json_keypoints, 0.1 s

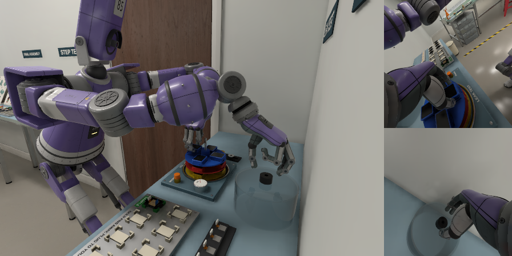R 744 -18 932, 0 0 -100, 100 0 0, 47, tips 15 15 124, 24 78 125, 6 78 125, -10 40 66. L 479 79 899, 0 0 -100, 1 100 0, 33, tips 14 -21 124, 24 -70 125, 6 -70 125, -10 -43 56. Base. Camera 803 -518 1193, -46 83 -31, 88 48 -2
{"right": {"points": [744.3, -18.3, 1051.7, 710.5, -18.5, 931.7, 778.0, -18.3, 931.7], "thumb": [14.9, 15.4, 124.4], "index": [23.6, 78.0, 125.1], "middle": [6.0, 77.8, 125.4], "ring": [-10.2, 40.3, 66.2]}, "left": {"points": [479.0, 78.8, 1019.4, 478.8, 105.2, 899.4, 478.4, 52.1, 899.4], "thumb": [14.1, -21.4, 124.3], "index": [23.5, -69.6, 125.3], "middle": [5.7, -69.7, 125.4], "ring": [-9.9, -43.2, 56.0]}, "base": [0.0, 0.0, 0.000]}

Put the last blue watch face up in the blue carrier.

{"right": {"points": [744.3, -18.4, 1051.8, 710.5, -18.6, 931.8, 778.0, -18.3, 931.8], "thumb": [15.0, 15.3, 124.4], "index": [23.6, 77.4, 125.4], "middle": [6.0, 78.0, 125.4], "ring": [-10.2, 40.3, 65.5]}, "left": {"points": [477.4, 77.4, 1014.4, 478.7, 97.0, 894.5, 478.1, 58.7, 894.3], "thumb": [14.9, -36.4, 121.3], "index": [22.7, -62.4, 123.4], "middle": [5.5, -62.4, 123.3], "ring": [-9.9, -43.3, 56.0]}}
